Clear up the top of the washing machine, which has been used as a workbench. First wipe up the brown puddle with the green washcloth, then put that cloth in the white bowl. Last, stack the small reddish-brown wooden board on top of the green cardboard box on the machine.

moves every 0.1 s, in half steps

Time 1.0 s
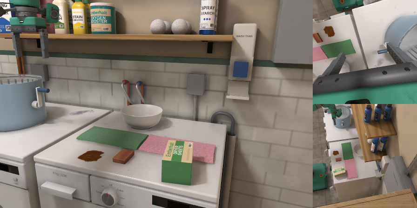C515 R389514455500600500405500533110e389438395

R500498500
R511498500504500498500
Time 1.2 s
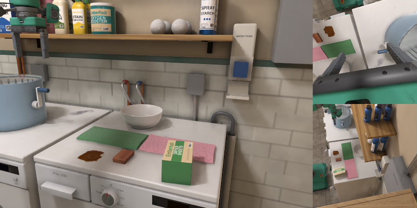C515 R389514455500600501405500533110e389438395

R528496502513500495500
R550496502521500492500
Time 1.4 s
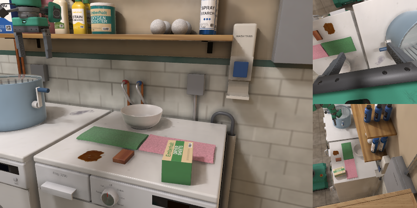C515 R393514455502600506406500533110e389437392

R565496506528500490500
R577494508532500489500
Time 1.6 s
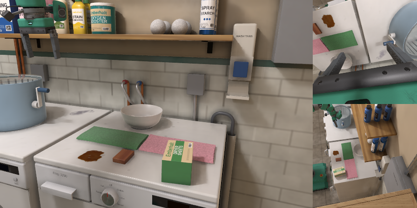C515 R401514456505598517406500533110e391436387

R580492508534500490500
R584494509533500487500
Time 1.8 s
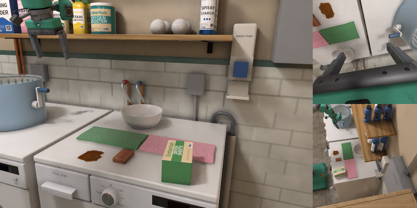C515 R410513457509595528406499533110e394435382

R587490509535500489500
R590492509533500487500
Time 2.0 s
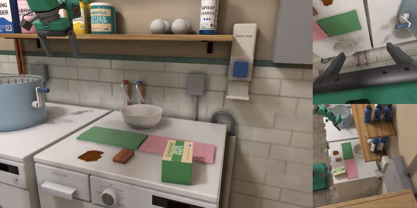C515 R420513458513591540406499533110e398434376

R597494510533502487500
R598492511533502487500
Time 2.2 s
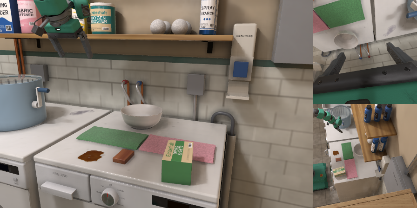C515 R430512459518585550406500533110e402435372

R601494508532500489500
R600494513529500489500
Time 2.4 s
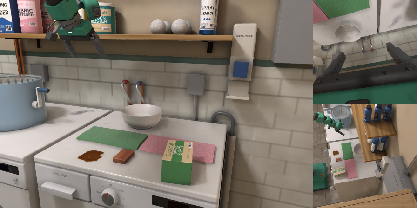C515 R441512460521578559406500533110e409436368

R600494510528502490500
R587494509524502492500
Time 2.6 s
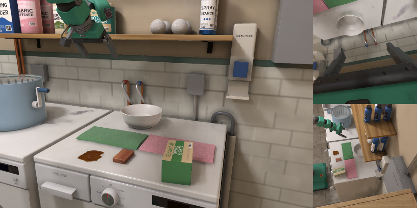C515 R452512461523571566406499534110e416438366

R567494507520500493500
R540496504513500495500
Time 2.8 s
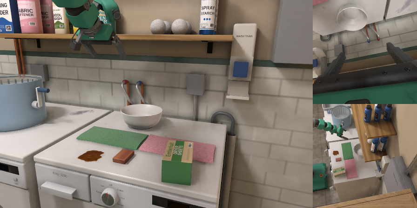C515 R458511462525567570406499534110e422439365

R517496502
hold
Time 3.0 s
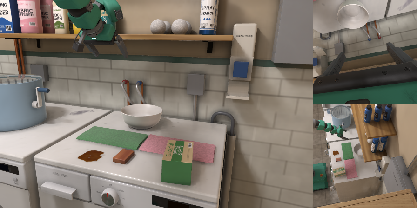C515 R459511462525566571406500534110e424440364

hold
hold
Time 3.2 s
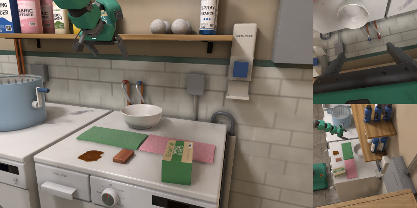C515 R459511462525566571406500534110e424440364

hold
hold
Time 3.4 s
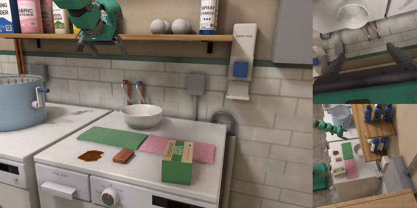C515 R459511462525566571406500534110e424440364

hold
hold
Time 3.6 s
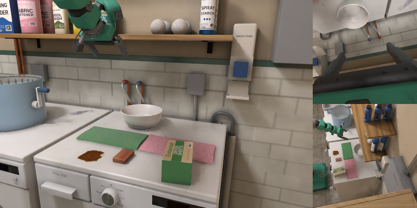C515 R459511462525566571406500534110e424440364

hold
R499502499
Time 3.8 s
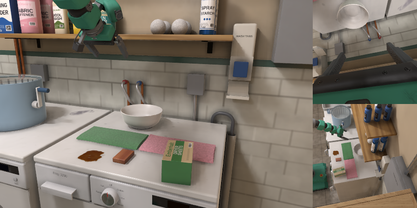C515 R459511462525566571406500534110e424440364

R499510499e497512500
R501518499e499524499
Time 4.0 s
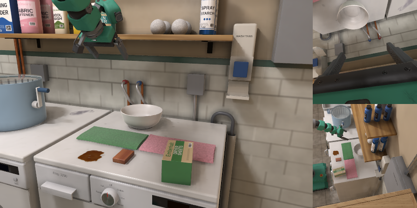C515 R459513462525566571406500534110e423441364

R501526499e499532499
R499532499e500536500
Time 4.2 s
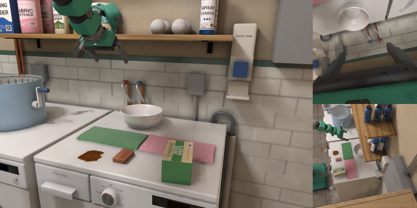C515 R459517462525566571406500534110e423444364

R499540499e500542500
R500548500e500546503
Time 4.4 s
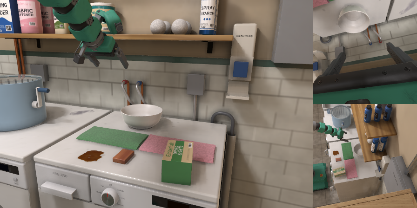C515 R459520462525566571406500534110e423449364

R500552500e502548504
R499548499e501546501
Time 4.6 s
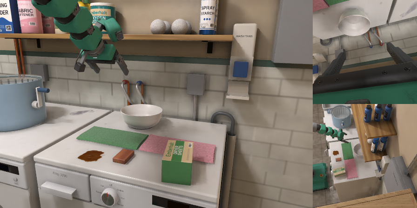C515 R459528462525566571406500534110e423454365

R499542499e500544500
R500538500e500542500
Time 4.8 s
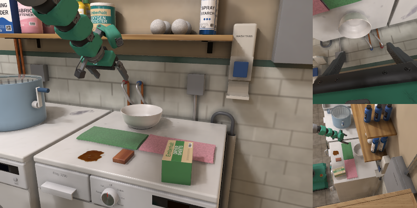C515 R459532462525566571406500534110e423459365

R500538500e500542500
R500540497e500542500
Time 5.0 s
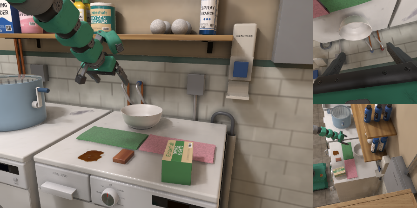C515 R459537462525566571406500534110e424463365

R499538499e500542500
R500540500e500542500
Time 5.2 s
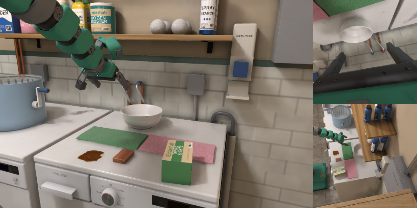C515 R459541462525566571406500534110e424468365

R500538500e500542500
R501540499e500542500
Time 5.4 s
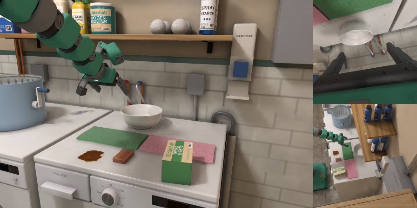C515 R459546462525566571406500534110e424472365

R499538499e500542500
R499538499e500542500
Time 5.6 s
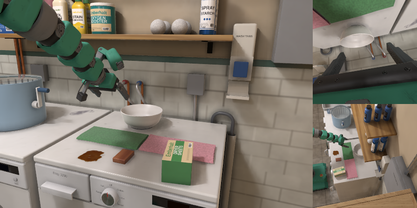C515 R459550462525566571406500534110e424477365

R500538500e500542500
R500538500e500542500
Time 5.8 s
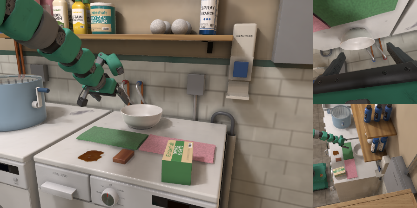C515 R459555462525566571406500534110e424481365

R500540500e500542500
R500540497e500542500
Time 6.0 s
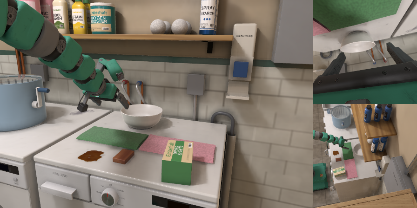C515 R459560462525566571406500534110e424486365

R500542497e500542500
R499536499e500540500
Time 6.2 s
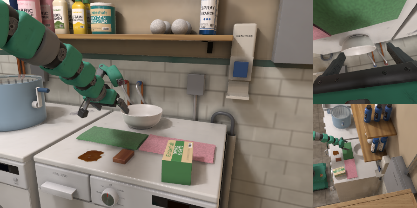C515 R459564462525566571406500534110e423491365

R500536500e500540500
R500538500e500542500
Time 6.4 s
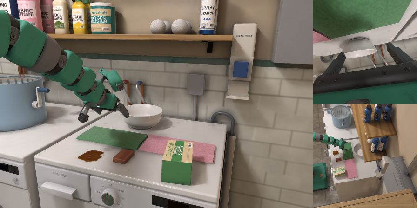C515 R459568462525566571406500534110e423495365

R500542500e500544500
R500540500e500542500
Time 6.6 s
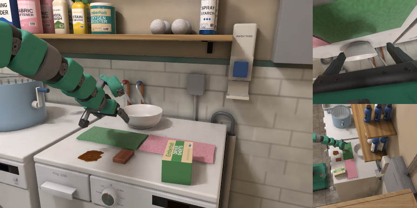C515 R459573462525566571406500534110e424500365

R500538500e500540500
R499536499e499540499
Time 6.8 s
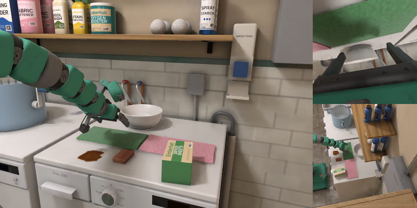C515 R459577462525566571406500534110e424504365

R499536499e499542499
R500532500e500542497
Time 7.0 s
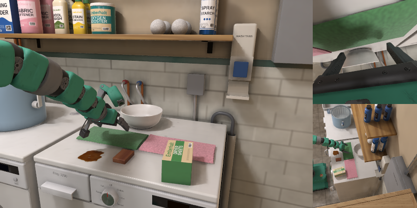C515 R459582462525566571406500534110e423508365

R500526500e500536497
R500518497e499524499
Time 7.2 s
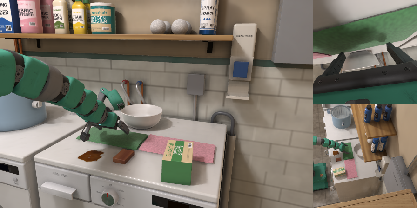C515 R459584462525566571406500534110e423512364

R500510497e500514500
R500504500e501506501
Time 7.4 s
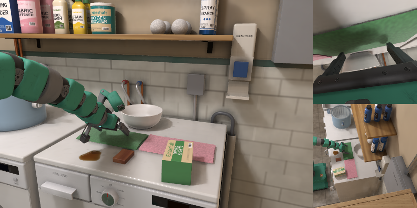C515 R459585462525566571406500534110e423514364

hold
hold
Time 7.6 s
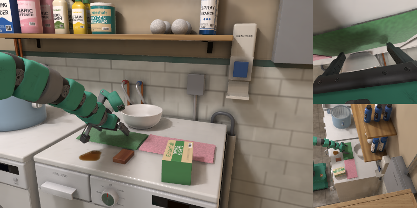C515 R459585462525566571406500534110e423514364

hold
R501500499
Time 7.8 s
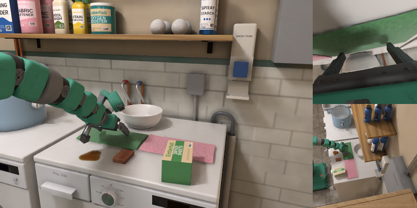C515 R459585462525566571406500534110e423514364

R501504499
R499508499
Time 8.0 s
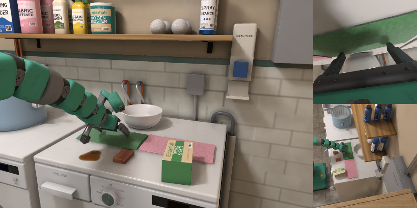C515 R459586462525566571406500534110e424514364

R499510499
R499510499
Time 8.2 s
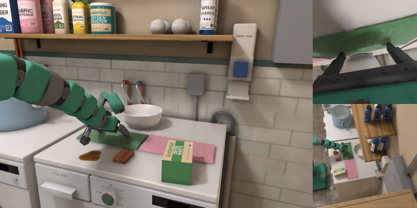C515 R459587462525566571406500534110e424515365

R500510500
R500510500499502499500
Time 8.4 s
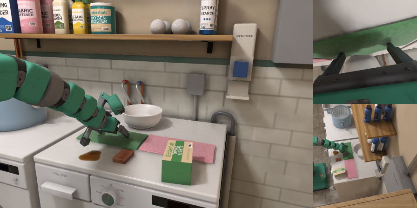C515 R459588462525565571406500534110e424515365

R500496500500500500500
hold
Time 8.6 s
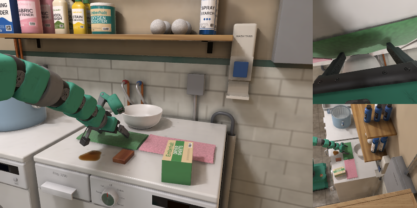C515 R459587462525565571406500534110e423515365

hold
hold
